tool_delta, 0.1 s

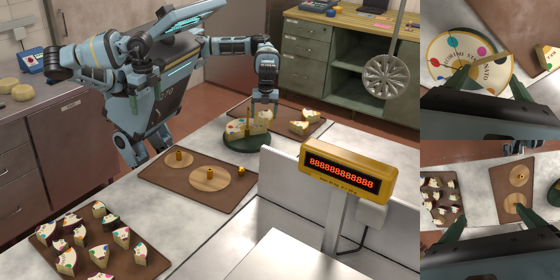R -220 638 1222, 0 100 0, 53 0 85, 110. L 232 888 1584, -1 100 1, 99 1 -11, 85. Base. Camera 1003, 0 54 84, 100 1 0

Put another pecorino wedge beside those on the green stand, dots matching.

R500500500500500500500 L462504504499500516496 B500500500
